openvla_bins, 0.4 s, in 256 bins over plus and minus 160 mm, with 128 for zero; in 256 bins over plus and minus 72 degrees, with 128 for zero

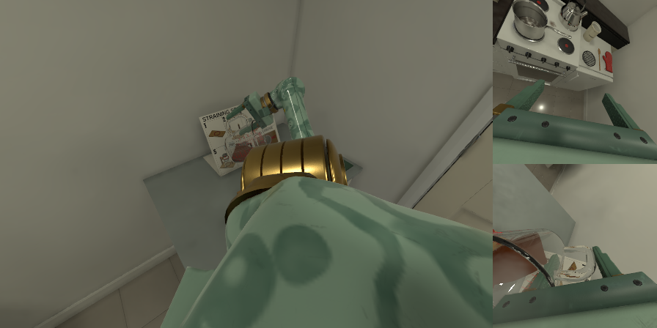R -35 -141 697, -80 39 45, -59 -63 -50, 66. L -364 396 -273, -73 58 36, -47 -81 36, 110. Base. Head -77 41. Camera 693, 0 -75 -66

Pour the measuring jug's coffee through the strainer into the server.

134 125 124 128 124 132 129 128 128 128 128 128 128 255 128 128 128 128 128
